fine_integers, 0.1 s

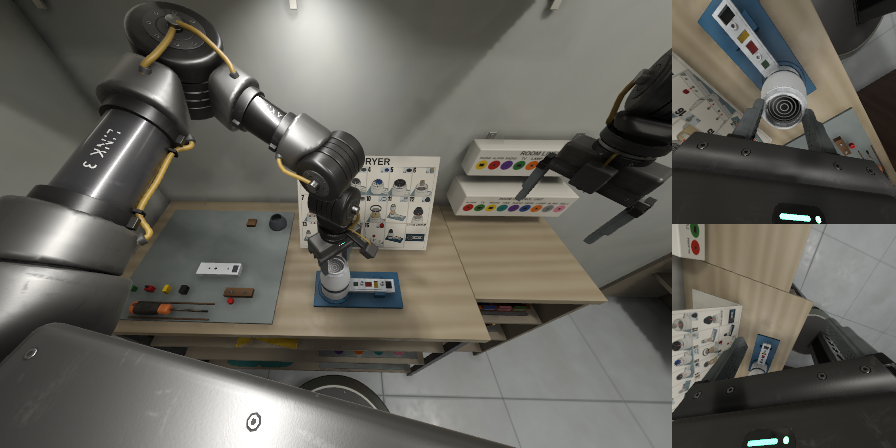R 485 -311 341, 0 0 -100, -73 -69 0, 110. L 411 80 152, 0 0 -100, -76 65 0, 54. Base. Camera 126 16 639, 64 14 -76, 21 -98 0
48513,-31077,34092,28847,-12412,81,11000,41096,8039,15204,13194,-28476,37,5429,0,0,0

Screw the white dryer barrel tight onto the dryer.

48509,-31062,34085,28845,-12412,78,11000,41086,8128,15191,5893,-30822,31,4278,0,0,1
